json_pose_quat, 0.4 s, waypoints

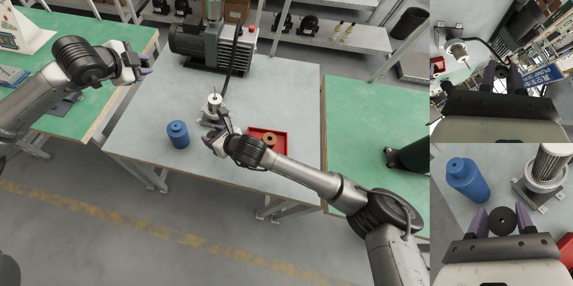R 524 101 83, 44 71 -56, 85 -52 0, 51. L 600 323 261, 76 -23 -60, 63 42 65, 24. Camera 222 16 621, 45 12 -88, 25 -97 0
{"right": {"position": [0.524, 0.101, 0.083], "rotation": [0.228, -0.771, -0.431, -0.410], "gripper": 0.051}, "left": {"position": [0.600, 0.323, 0.261], "rotation": [0.422, 0.517, 0.731, 0.143], "gripper": 0.024}}

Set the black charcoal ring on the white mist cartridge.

{"right": {"position": [0.590, 0.115, 0.214], "rotation": [0.202, -0.797, -0.381, -0.423], "gripper": 0.046}, "left": {"position": [0.601, 0.323, 0.261], "gripper": 0.000}}
